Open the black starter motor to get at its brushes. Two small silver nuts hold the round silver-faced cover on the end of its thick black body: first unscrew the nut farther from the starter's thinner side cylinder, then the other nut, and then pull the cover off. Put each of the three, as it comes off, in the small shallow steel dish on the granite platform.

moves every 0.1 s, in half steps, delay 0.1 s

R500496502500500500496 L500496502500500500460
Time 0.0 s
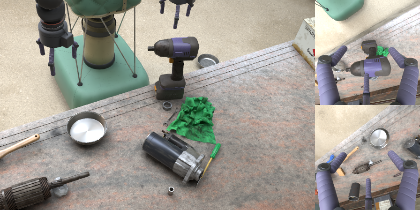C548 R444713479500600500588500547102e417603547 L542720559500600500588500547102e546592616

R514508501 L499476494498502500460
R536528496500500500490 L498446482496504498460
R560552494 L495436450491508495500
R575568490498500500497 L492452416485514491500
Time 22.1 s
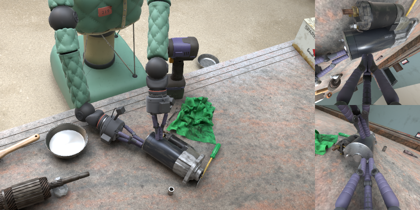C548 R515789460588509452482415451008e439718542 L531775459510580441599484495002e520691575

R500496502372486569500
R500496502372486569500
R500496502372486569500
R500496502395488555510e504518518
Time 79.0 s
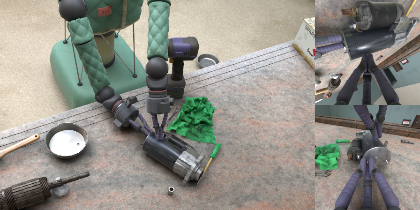C548 R523789471573509433459427445009e448710548 L531775458510580440599483495002e520691575

R500498502395488597500
R500498502393486599500
R500496502393486599500e501518530
R500496502393486599500
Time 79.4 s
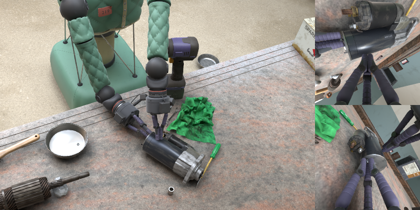C548 R523789471573509432516401503008e448712552 L531775458510580440599484495002e520691575

R500498502401486592510
R502498502430490565507
hold
hold
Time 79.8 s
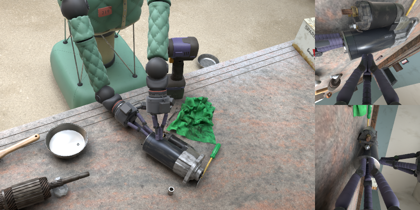C548 R523789471573509432552428547008e448714556 L531775458510580440599483495002e520691575

R502498502498500502500
R500496500
R500494500506500495500
R498494500537504466500
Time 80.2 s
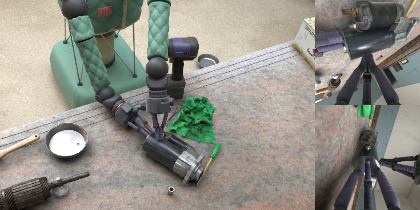C548 R524789471573510433551427545015e448714556 L531775458510580440599484495002e520691575

R498496502572510434500
R498498502596514412500
R500498502605514405500
R500496500607514403500
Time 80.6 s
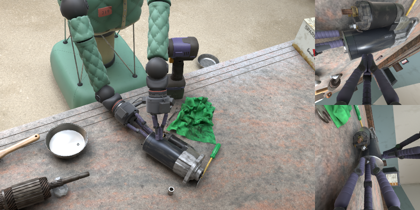C548 R523789471573510432513401500015e447712553 L531775458510580440599484495002e520691575

R500498502607514401500
R502498500607514401500
R502498500599514408485
R502496498570510437500
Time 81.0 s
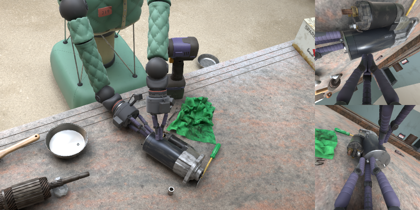C548 R523789471573510432456431443015e448710549 L531775458510580440599484495002e520691575

R502496500535504468500
hold
hold
hold
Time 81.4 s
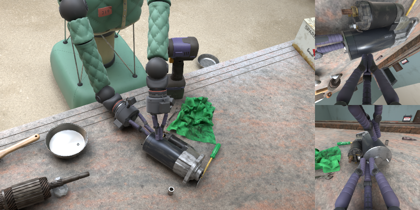C548 R524789471573509433446447434010e448710548 L531775458510580440599484495002e520691575

R500498500495500507500
R498498500463496534500
R498498500428492566500
R500498502404488588500
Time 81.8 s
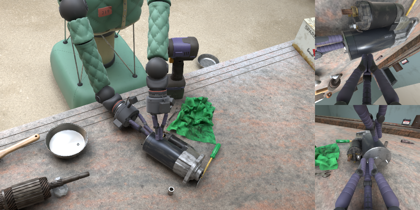C548 R524789471573509433459427445008e448710549 L531775458510580440599484495002e520691575

R500498502395488597500
R500498502393486599500
R500496502393486599500
R500496502393486599500
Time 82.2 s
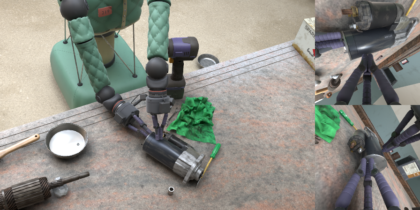C548 R524789471573509432516401503008e448712552 L531775458510580440599484495002e520691575

R500496502401486592500
R500496502430490565500
R500496502465494534500
hold
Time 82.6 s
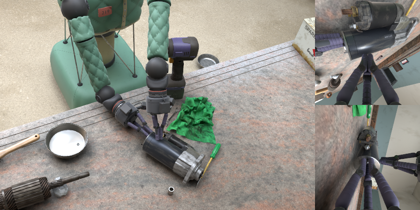C548 R524789471573509432552428546008e448714555 L531775458510580440599484495002e520691575

hold
R500496502500500502500
hold
hold
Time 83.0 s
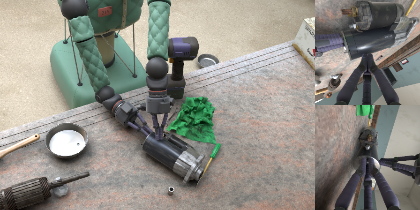C548 R524789471573510432553429547008e448713555 L531775458510580440599484495002e520691575

R500496502500500500510
R500496502500500500507
hold
hold
hold
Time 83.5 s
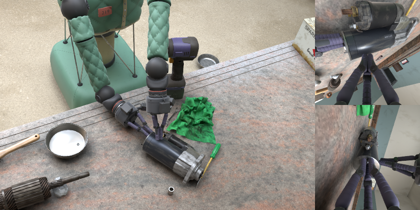C548 R523789471573510432553429547014e448713555 L531775458510580440599484495002e520691575

hold
R500498500506500495500
R500498502537504466500
R498498502572510434500
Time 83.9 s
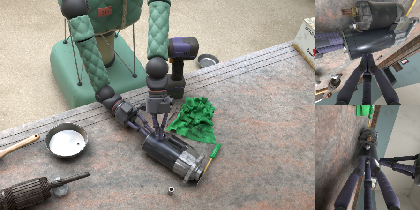C548 R523789471573510433551427545015e448713555 L531775458510580440599484495002e520691575

R498498502596514412500
R498496502603514405500
R500496502605514403500
R500498502607514403500
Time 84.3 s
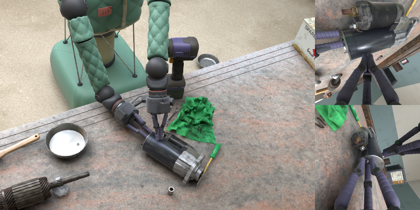C548 R523789471573510432506400492015e447711551 L531775458510580440599484495002e520691575

R502498500607514401500
R504496500601512407485
R504496500570508435500
R502496500535504468500
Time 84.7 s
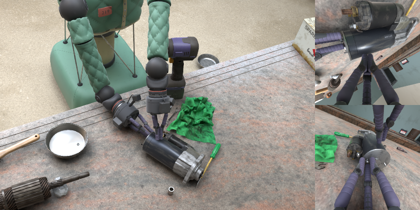C548 R523789471573510433452437439015e447709548 L531775458510580440599484495002e520691575

hold
hold
hold
R502498500495500507500
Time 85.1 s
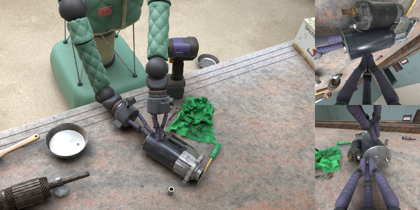C548 R523789471573510433446447434009e447709548 L531775458510580440599483495002e520691575

R500498502463496534500
R500498502428492566500
R500498502404488588500
R500498502395486597500
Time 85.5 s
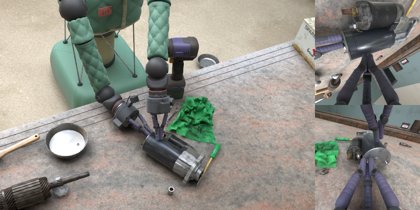C548 R523789471573509432464421451008e448710549 L531775458510580440599484495002e520691575

R500496502393486599500
R500496502393486599500
R500496502395486599500
R500498502401486592510e501518528
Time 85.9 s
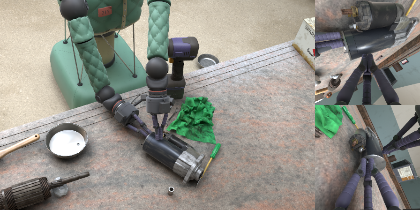C548 R523789471573509432523403511008e448712553 L531775458510580440599484495002e520691575

R500498502430490565507
hold
R500498502489498511500
R502496502498500502500
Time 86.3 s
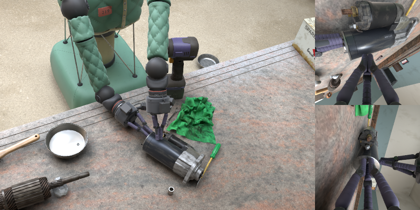C548 R523789471573510433553429547017e448714556 L531775458510580440599483495002e520691575

hold
R500496500508502495500
R498496500537504466500
R498496502572510434500
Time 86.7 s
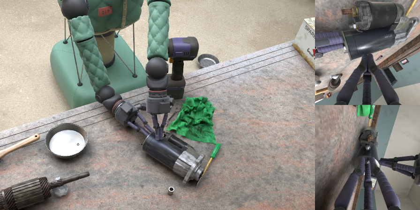C548 R523789471573510432552427545015e448713555 L531775458510580440599483495002e520691575

R498498502596512412500
R500498502605514405500
R500496502605514403500
R500496502607514401500
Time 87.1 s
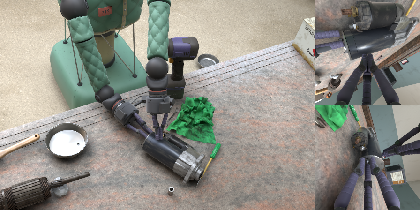C548 R523789471573510432506401491015e447711551 L531775458510580440599484495002e520691575

R502496500607514401500
R504498498601514407485
R504498500570510437500
R502498502535504468500
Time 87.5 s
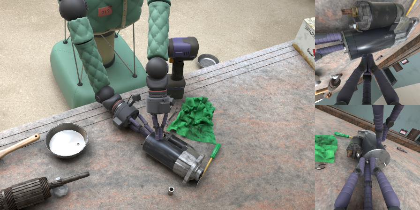C548 R523789471573510432452437439015e448709548 L531775458510580440599483495002e520691575

hold
hold
hold
R500496500495500507500
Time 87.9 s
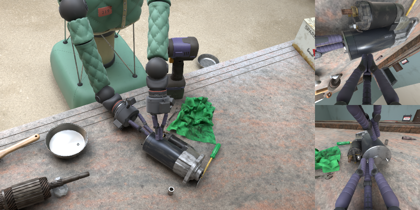C548 R523789471573510433446447434008e448710548 L531775458510580440599483495002e520691575

R500496502463496534500
R500496502428492566500
R500498502402488588500
R500498502395486597500
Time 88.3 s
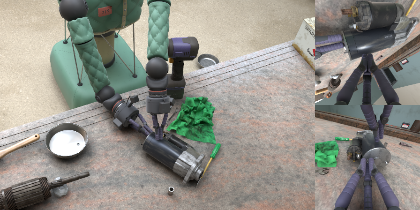C548 R523789471573510432465421451008e448710550 L531775458510580440599484495002e520691575

R500496502395486599500
R500496502395486599500
R500498502393486599500
R500498502399486593510
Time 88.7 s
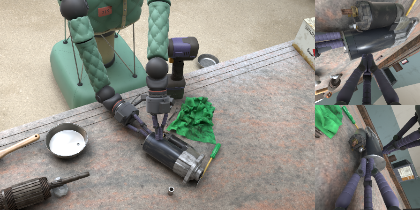C548 R523789471573510432530407519008e448712553 L531775458510580440599483495002e520691575

R500498502430490565507
R500498502465496534500
hold
R500494500504500498500
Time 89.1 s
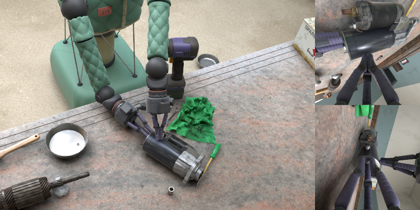C548 R523789471573510432553429547018e448714555 L531775458510580440599483495002e520691575

R500496500537504466500
R498496502572510434500
R498498502598512412500
R500496502605514403500
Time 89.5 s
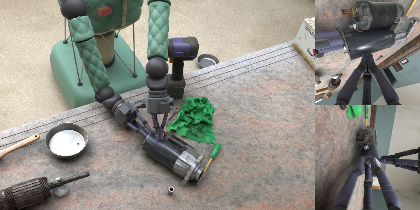C548 R523789471573510432534409524018e447712553 L531775458510580440599483495002e520691575

R500496500607514403500
R500498502607514403500
R502496500607514403500
R504496500599514408485
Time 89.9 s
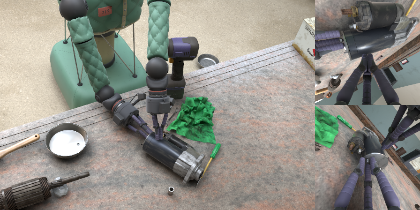C548 R523789471573510432476411460015e447710549 L531775458510580440599484495002e520691575

R504496500570510435500
hold
hold
R502496500494498505500
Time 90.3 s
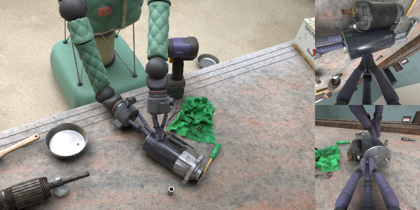C548 R523789471573510432446447434009e448709548 L531775458510580440599483495002e520691575

R502496500463494534500
R500496500428490566500
R500496500402488588500
R500496500395486597500
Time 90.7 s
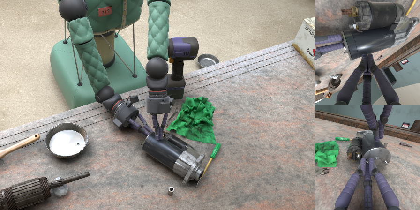C548 R523789471573510433465421450009e448710549 L531775458510580440599483495002e520691575

R500496502393486599500
R502496502393486599500e502516524
R502498502393486597500
R502498502399486593510
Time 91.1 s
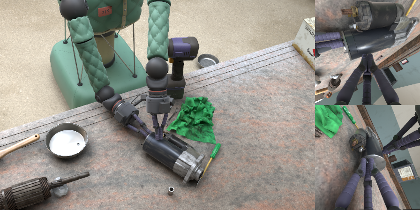C548 R523789471573510432523403511008e448712553 L531775458510580440599484495002e520691575

R502498502430490565507
R502498502465496534500
hold
hold
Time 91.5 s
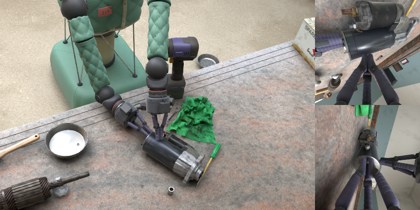C548 R524789471573509432553429547013e448714555 L531775458510580440599484495002e520691575

R500496498
R500496500508500495500
R498496500537504466500
R498496500572510434500
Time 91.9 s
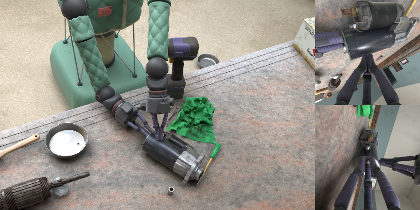C548 R524789471573510433551427545015e448713555 L531775458510580440599484495002e520691575

R498498502596512412500
R500498504605514405500
R500496502605514403500
R500496502607514403500
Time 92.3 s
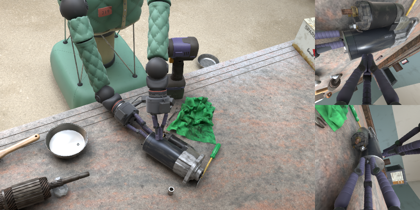C548 R523789471573510432498401483015e447711551 L531775458510580440599484495002e520691575

R502496500607514401500
R502498500601514407485
R502498500570510435500
R502496500
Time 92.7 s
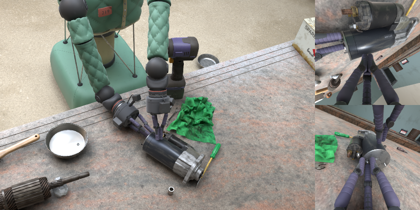C548 R523789471573510433452437439015e447709548 L531775458510580440599484495002e520691575

hold
hold
R502498500500500500500
R502498500495498507500
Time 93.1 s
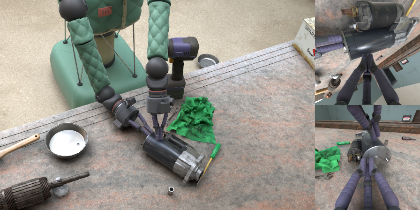C548 R523789471573510432446447434008e448709548 L531775458510580440599483495002e520691575

R500498502463494534500
R500498502428490566500
R500496502404488588500
R500496502397488597500
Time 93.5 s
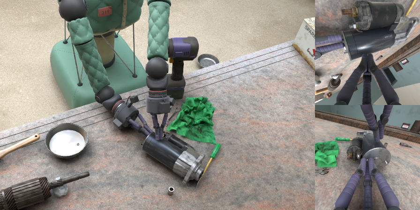C548 R523789471573509433465421451008e447710549 L531775458510580440599484495002e520691575

R498496502393486599500
R496496504393486599500
R496496504393486597500
R496496504399488593500e501518528
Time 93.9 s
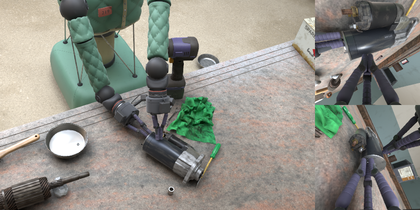C548 R523789471573510432523403511008e448712553 L531775458510580440599484495002e520691575

R496496504430490565500
R496496504465496534500
hold
hold
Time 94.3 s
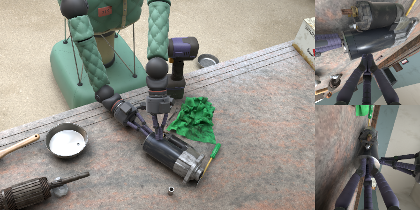C548 R523789472573510432553429546008e447713555 L531775458511580440598483495002e520691575

hold
R496496504
R495496507
R489496509
R487498511
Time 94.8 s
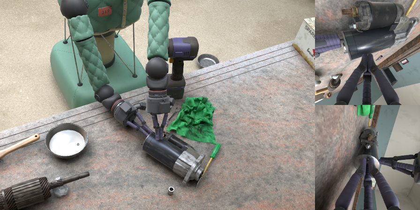C548 R522789472573510432553429546008e447712555 L531775458510580440599483495002e520691575

R481498514
R480498518
R483496514
hold
